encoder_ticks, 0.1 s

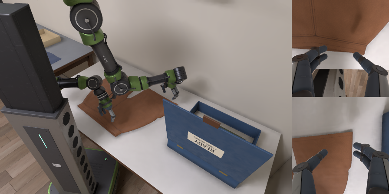R joints 67 10 86 41 -108 63, 333 -596 108, 15 -9 -98, -56 -83 -1, 65, tips 0 -42 145, 12 41 146, -12 40 147. L joints -83 3 92 27 -65 134, 93 -236 87, 0 1 -100, -56 -83 -1, 65, tips 0 42 145, 12 -41 146, -12 -41 146. Torso joints 751. Base. Camera -652 -554 965, 73 9 -67, 14 -99 2
2806,2166,3021,2514,818,2762,65,0,-42,145,12,41,146,-12,40,147,1105,2081,3094,2358,1304,3574,65,0,42,145,12,-41,146,-12,-41,146,751,0,0,2048

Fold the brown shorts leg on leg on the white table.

2806,2174,3001,2510,820,2760,58,0,-37,145,12,36,146,-12,35,147,1099,2088,3079,2357,1314,3576,59,0,37,145,12,-36,146,-12,-36,146,751,0,0,2048
